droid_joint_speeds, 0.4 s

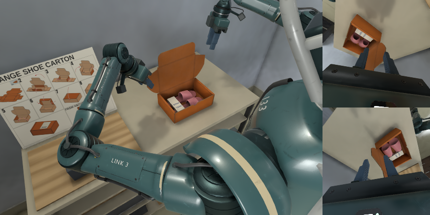R joints 90 35 -74 68 95 -98 -32, 571 -209 241, 1 22 -98, -92 39 8, 40. L joints 73 41 -62 90 91 -81 -20, 540 134 197, 14 -47 -87, 91 41 -7, 40. Torso joints 365. Base. Camera -15 362 696, 60 -31 -73, -50 -86 -4

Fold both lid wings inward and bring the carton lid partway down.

[-0.06, -0.16, 0.04, -0.20, -0.05, 0.03, -0.89, 0.64, 0.06, -0.33, 0.11, -0.84, 0.29, -0.22, -1.35, 0.64, 0.000, 0.000, 0.000, 0.000]
